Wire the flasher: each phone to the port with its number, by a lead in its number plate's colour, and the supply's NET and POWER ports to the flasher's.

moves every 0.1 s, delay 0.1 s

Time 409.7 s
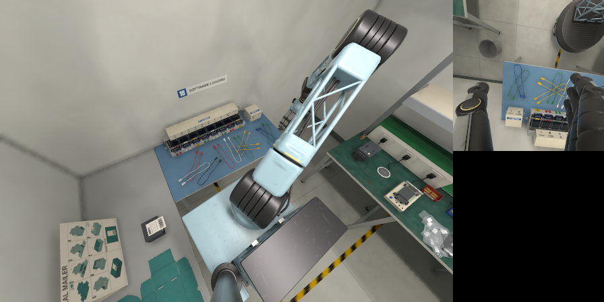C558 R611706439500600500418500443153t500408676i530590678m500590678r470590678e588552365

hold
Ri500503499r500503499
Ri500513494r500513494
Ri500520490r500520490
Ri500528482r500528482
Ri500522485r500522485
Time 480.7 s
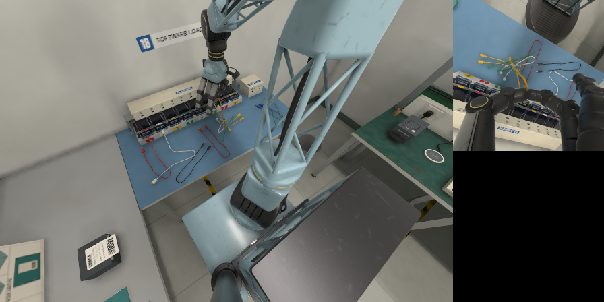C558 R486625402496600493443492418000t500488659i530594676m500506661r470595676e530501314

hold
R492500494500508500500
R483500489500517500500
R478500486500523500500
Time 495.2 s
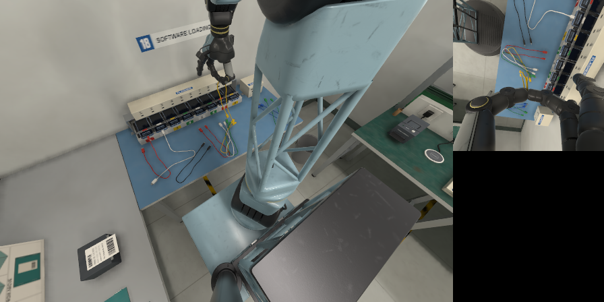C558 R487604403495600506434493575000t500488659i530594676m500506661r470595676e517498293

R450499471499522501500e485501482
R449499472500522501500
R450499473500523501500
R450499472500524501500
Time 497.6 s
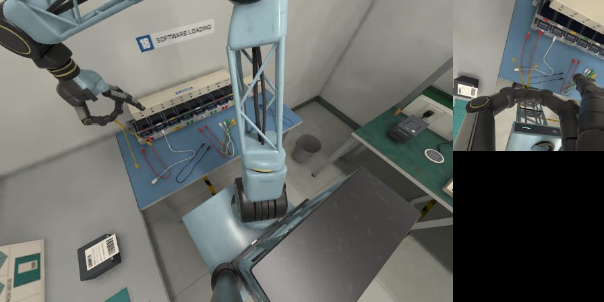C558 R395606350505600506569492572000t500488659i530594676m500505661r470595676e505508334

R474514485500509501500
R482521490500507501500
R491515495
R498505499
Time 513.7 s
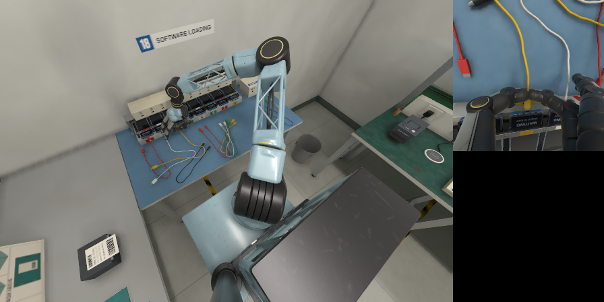C558 R424694411484598487418479446000t500489659i530593677m500507661r470593677e542583403

R497501504500499500500
R498500504499497501500t500509494m500485491
R497499505499496502500t500510493i500501499m500483489r500500499
R496498506499496502500t500512492m500481487r500501500
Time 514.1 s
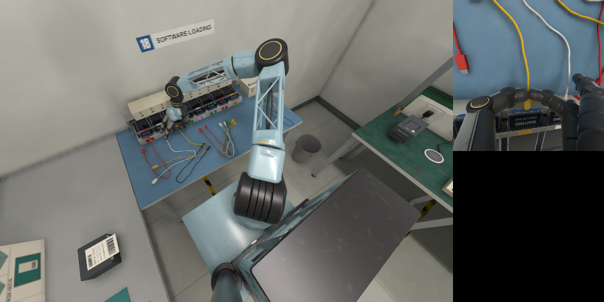C558 R423694413483597485420478444000t500489659i530594677m500508662r470594677e541585404

R495498506499496501500t500513491m500479485
R495499507500497501500t500515490m500477483
R495499508t500516489m500475482r500499500
R495499508501499501500
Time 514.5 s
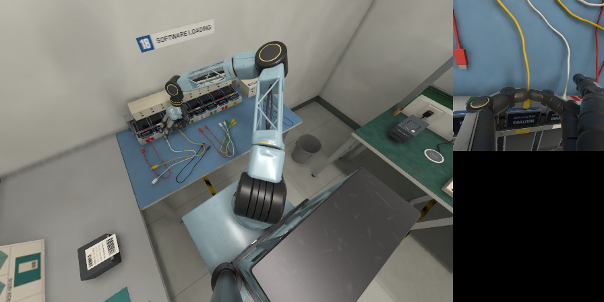C558 R422694414482597483423476441000t500489659i530594676m500508661r470595676e542587405

R497499505500499500500e497506502
hold
Rt500514491i500501500m500478485r500501499
R499498503t500512492i500503499m500481488r500504498
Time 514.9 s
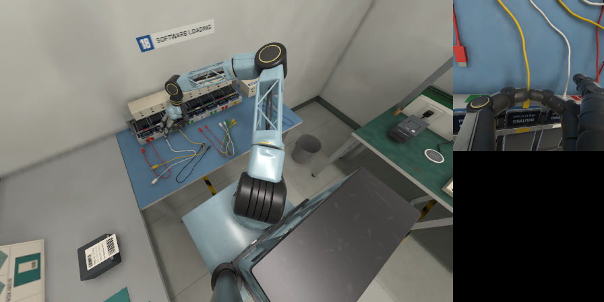C558 R422694414483597483423476440000t500489659i530594676m500508662r470594676e541589405

R500499501t500509494i500506497m500485491r500507497
R501499499t500507495i500508496m500488493r500509496
R501499498t500505497i500511494m500492496r500510495
Ri500511494m500492495r500511494
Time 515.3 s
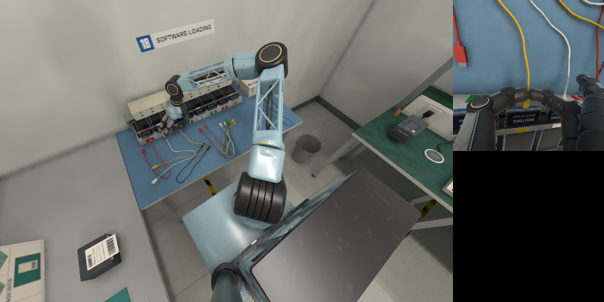C558 R422694414482597483423476440000t500489659i530601673m500508662r470602673e542588405

Rt500506496i500509495m500491494r500509495
Rm500490494r500506496
Rm500489493
Rt500507495r500500499
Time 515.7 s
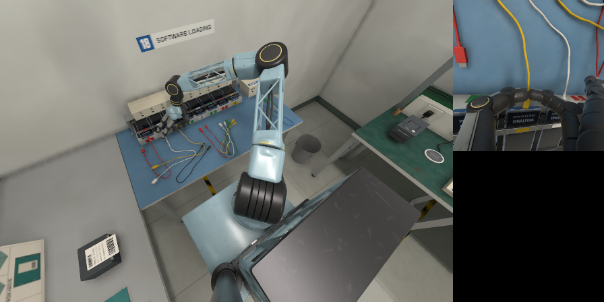C558 R422694414482597483424476440000t500489659i530612667m500508662r470612667e542588404

Ri500499500m500488492
Rt500505496i500501499m500491494r500502499
Rt500499497i500507495m500500496r500507495
Rt500493499i500512491m500508498r500510493
Rt500492500i500511491m500510499r500511492
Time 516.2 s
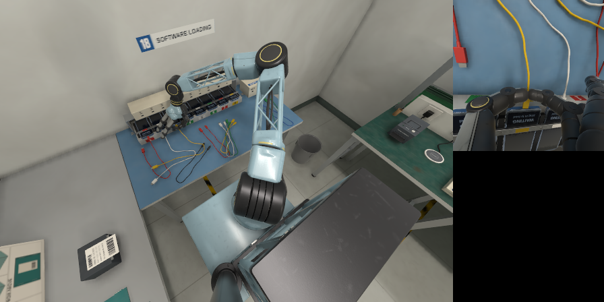C558 R422694414482597483424476440000t500488659i530613666m500508661r470614665e542588404

Rt500492500
Rt500496500
hold
hold
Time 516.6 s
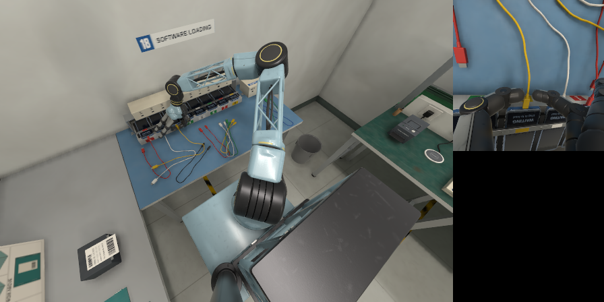C558 R422694414482597483424476440014t500480658i530624657m500517660r470624658e542588404

hold
R504488499
R511477497
R529478495501501499500e528481488
R546489495501502498500e540484485
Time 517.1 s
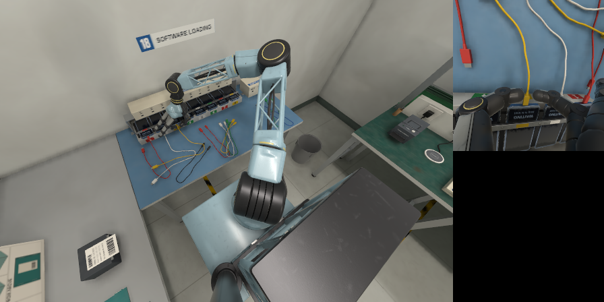C558 R424689413482597484424476440014t500480658i530624657m500518660r470624658e545584403

R556497498502503498500e545485482
R558501502502504497500e543484480
R557502511503505496500e538486480
R555502519503505496500e533489481
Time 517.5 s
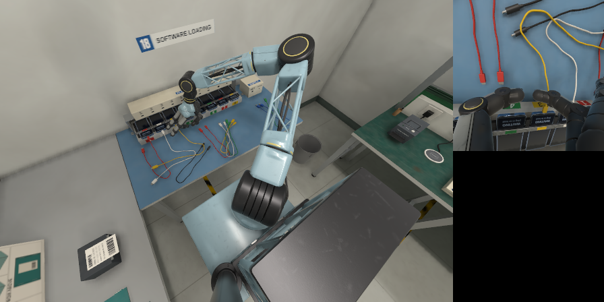C558 R445687412484598488420480443014t500480658i530624657m500518660r470624658e562577396

R553502525503505496500e530491482
R552504526503505495500e526493484
R552506525503505495500e525494484
R551508522503504496500e524495484
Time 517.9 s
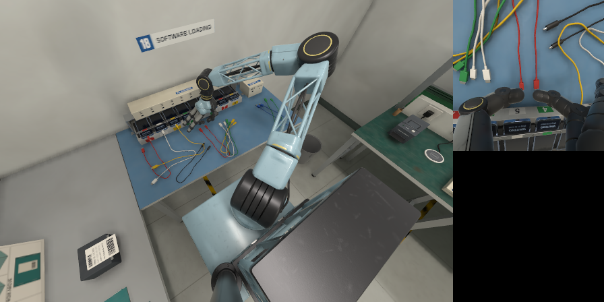C558 R468688422489599493416487448014t500480658i530624657m500518660r470624658e575573388

R543508518502503497500e519499488
R531507513501502498500e515501491
R516504506
hold
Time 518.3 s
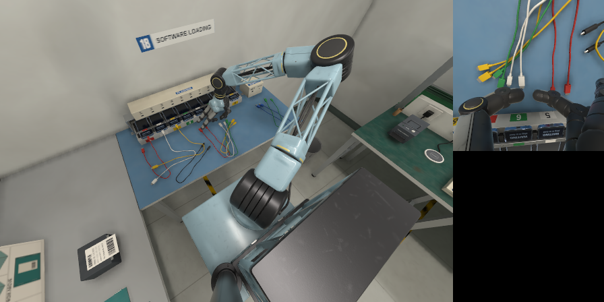C558 R486691429492600496413491452014t500480658i530624657m500518660r470624658e584573382

R500499500
hold
R501502499
R503509495500498500500
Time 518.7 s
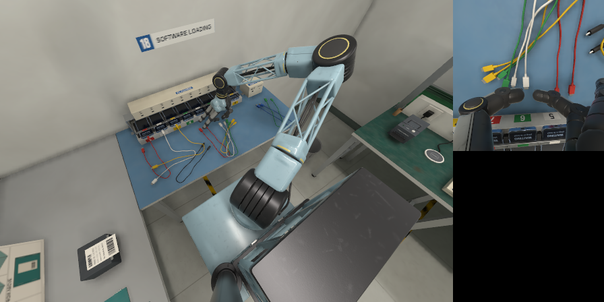C558 R488691430493600496413492452014t500480658i530624657m500518660r470624658e585573382

R506518491500496500500
R507522491500495499500e505511503
R506522492500496499500
R503519495
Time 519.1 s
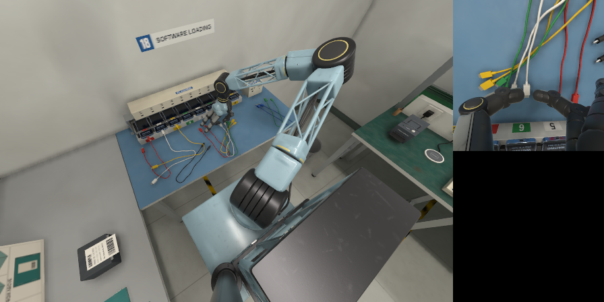C558 R490697427493600496415492448014t500480658i530624657m500518660r470624658e586576382

R501517497
R500513499
R500510499
R501506500
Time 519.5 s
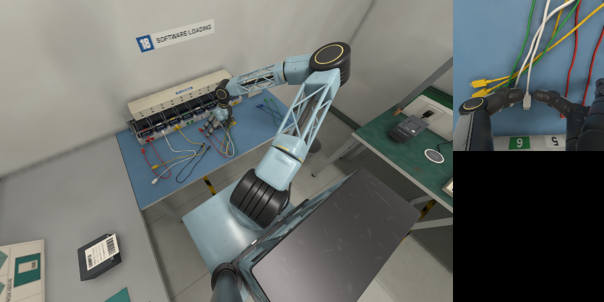C558 R490704426494600496416493446014t500480658i530624657m500518660r470624658e586579384

Rt500503501m500498500
R500503500500500501500t500506501m500495500
Rm500495500
Rt500504501m500495500
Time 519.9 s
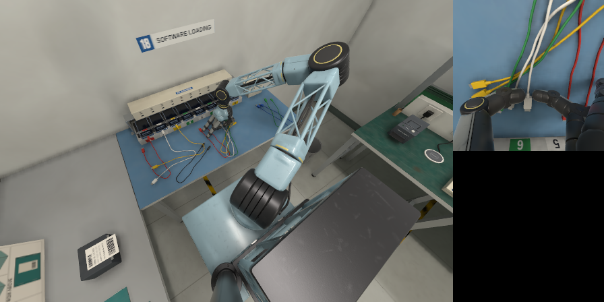C558 R491705426494600497416494446010t500483657i530624657m500516660r470624658e585579384

Rt500503501m500495500
Rt500503501m500495500
Rt500503501m500495500
Rt500499501m500498500
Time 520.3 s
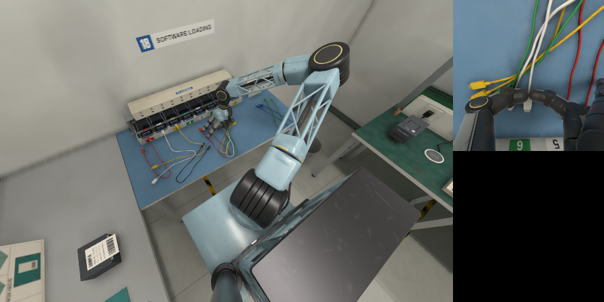C558 R491705426494600497416493446000t500488657i530624657m500510661r470624658e586579384

Rt500504497i500497502m500490494r500499500
Rt500510494i500494505m500482488r500496503
Rt500514491i500492506m500476483r500492506
R500500500i500492506r500493506
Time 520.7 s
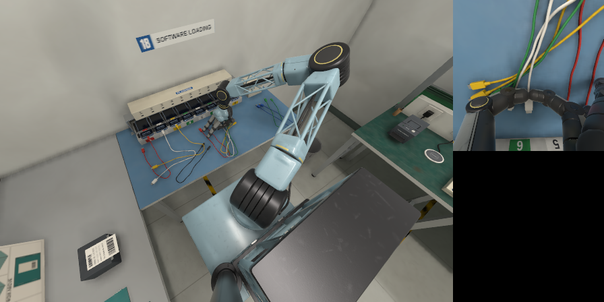C558 R491706426494600496416493446000t500489657i530622659m500509661r470620661e586579384

R500496500i500492506r500495504e503502499
R500488500i500492505r500497502e503497496
R500480500i500492505m500477484r500497502e504491493
R500476499i500492505e502487492
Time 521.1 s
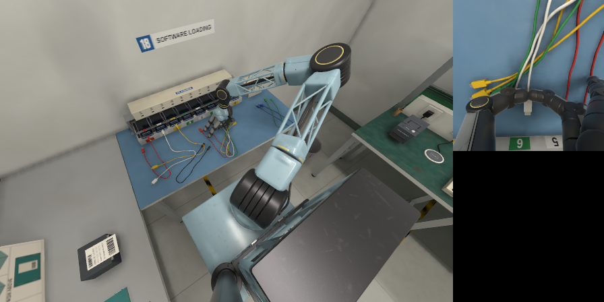C558 R490703426493600496416492446000t500489658i530612666m500508660r470611668e587579383

R499476500i500493504r500498501e501487493
R499485500t500514491i500494504r500497501
Ri500494504r500497502
Ri500494503r500495503
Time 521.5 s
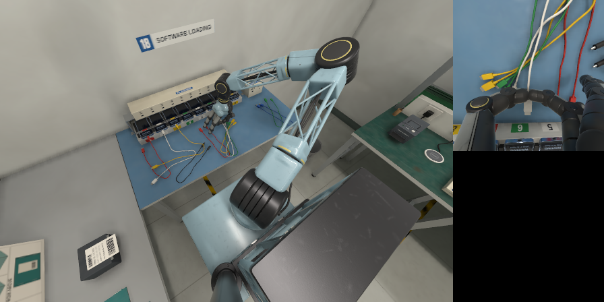C558 R490695426493600496416492446000t500489658i530604671m500508660r470607671e588574381

Ri500493504r500494503
Ri500494503r500497501
R505499499500503500500r500498501
R516495499500511500500r500496502
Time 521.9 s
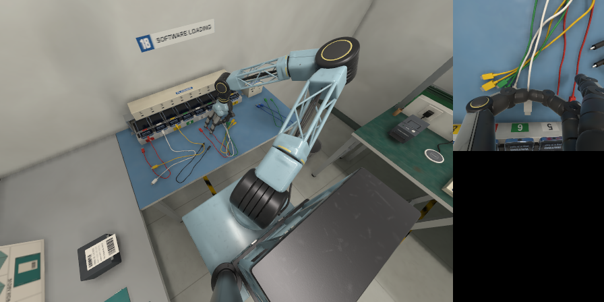C558 R490695426493600496416492446000t500489658i530596675m500508661r470601674e588574381

R527490498500520500500e515484480
R533489496500528500500e517480475
R533491496500533500500e515478473
R532493496500534500500e511477474
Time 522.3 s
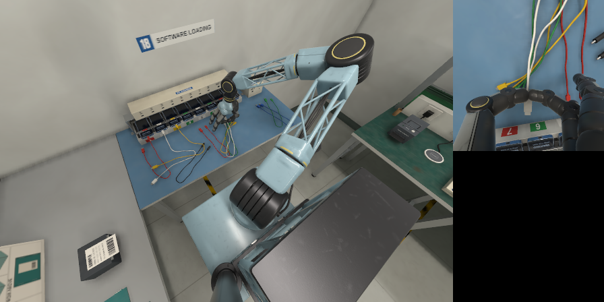C558 R500692425493600498405493470000t500489658i530595676m500508661r470598675e593568373

R530495495499534500500e508477476
R530497495499534500500e505477477
R530499494500534500500e504478478
R530500493500534500500e503479478
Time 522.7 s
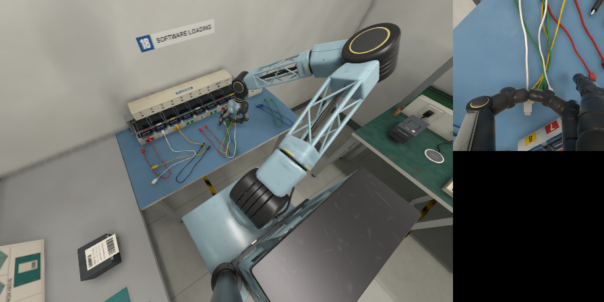C558 R513689423493600501402492520000t500489658i530595676m500508661r470597676e596558363

R533502492500534500500e502479479
R537504491500533500500e502481478
R540505489500528500500e506484476
R542506486500516500500e512492475
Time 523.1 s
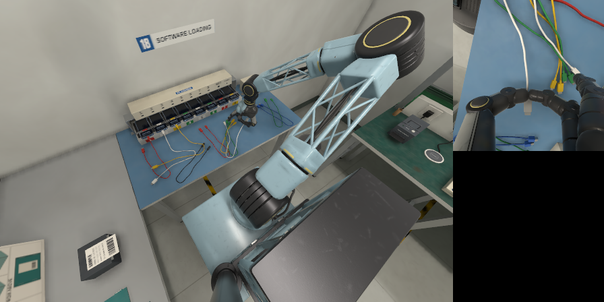C558 R527690420494600505424492564000t500489658i530595676m500508661r470597676e597550354

R541508485e517498475
R538511481e518501477
R531513480499500499500e516502481
R523515484
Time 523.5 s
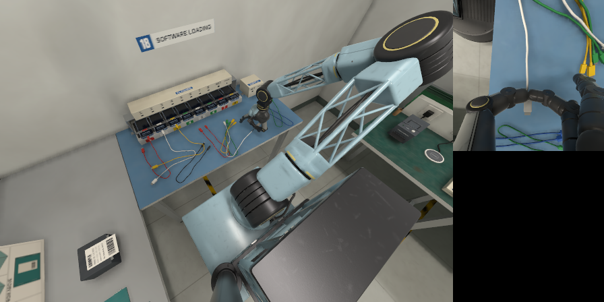C558 R543694414495600506433492574000t500489658i530595676m500508661r470597676e603548343

R516516488
R509517493500500500500
R504515497
R501513499
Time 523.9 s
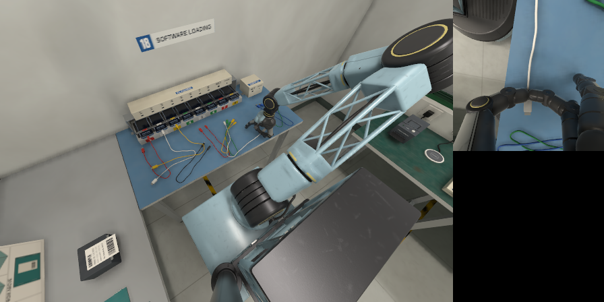C558 R551700408495600506434493574000t500489658i530595676m500508661r470597676e607550341

R500509500
hold
R500501500
hold
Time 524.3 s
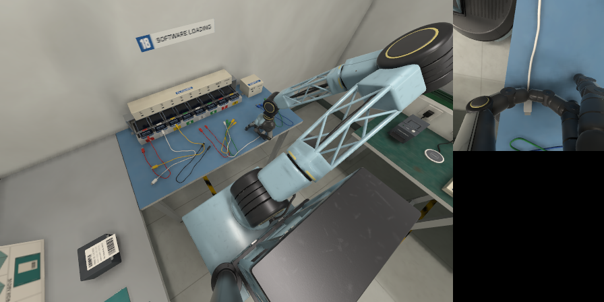C558 R551704408495600506434492574000t500489658i530595676m500508661r470597676e607552343

hold
Ri500501499m500478485r500500499
Rt500506495i500506497m500488491r500505497
Rt500496498i500520488m500502497r500518489
Rt500491500i500519489m500509499
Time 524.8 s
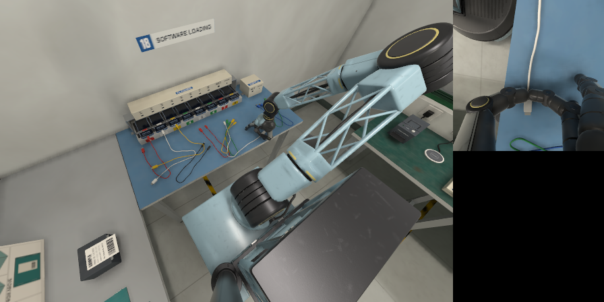C558 R551704408495600506434492574000t500489658i530598674m500508660r470600674e607552343

R500500500t500491500i500517489m500511500r500516489
Rt500493501i500512491r500514490
Rt500497501i500509493m500503501
Ri500507494
